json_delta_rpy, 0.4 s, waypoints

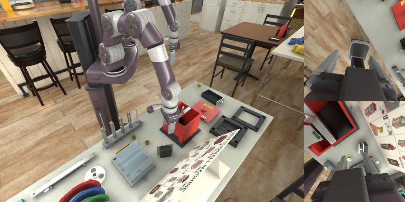R 361 -430 168, 0 2 -100, 40 -92 -1, 50. L 385 150 259, 0 0 -100, 0 -100 0, 94. Base. Camera 337 -954 772, -8 76 -64, 100 8 -2

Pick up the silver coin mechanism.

{"right": {"position": {"x": -8.3, "y": -55.2, "z": -57.5}, "rotation": {"roll": -1.1, "pitch": 0.0, "yaw": -7.8}}, "left": {"position": {"x": 0.2, "y": -0.2, "z": -0.1}}}
